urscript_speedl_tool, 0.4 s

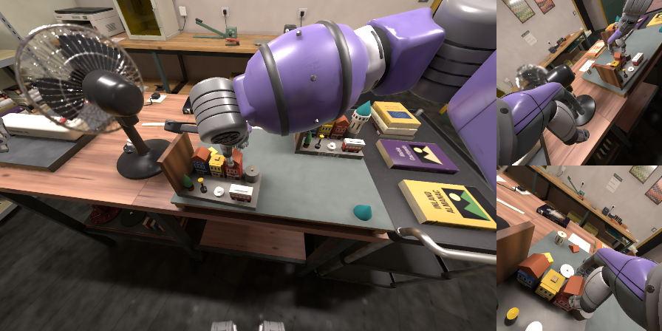R -40 317 315, -2 100 3, 18 -2 98, 34, tips 16 21 124, 24 70 126, 7 70 125, -10 43 56. L -431 182 189, 0 100 0, -49 0 -87, 29, tips 15 -24 124, 24 -68 125, 6 -70 125, -10 -40 66. Base. Head 0 49. Camera 465, 0 75 66, 100 0 0

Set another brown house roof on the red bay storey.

speedl(in_tool([-0.001, 0.000, 0.021, -0.01, 0.02, 0.00]), a=5) # right
rq_move(205) # right
set_thumb([0.000, 0.000, 0.000]) # right
set_index([0.000, 0.000, 0.000]) # right
set_middle([0.000, 0.000, 0.000]) # right
set_ring([0.000, 0.000, 0.000]) # right
speedl(in_tool([0.000, 0.000, 0.000, 0.00, 0.00, 0.00]), a=5) # left
rq_move(177) # left
set_thumb([0.000, 0.000, 0.000]) # left
set_index([0.000, 0.000, 0.000]) # left
set_middle([0.000, 0.000, 0.000]) # left
set_ring([0.000, 0.000, 0.000]) # left
set_base([0.000, 0.000, 0.000])
set_head([0.00, 0.00])
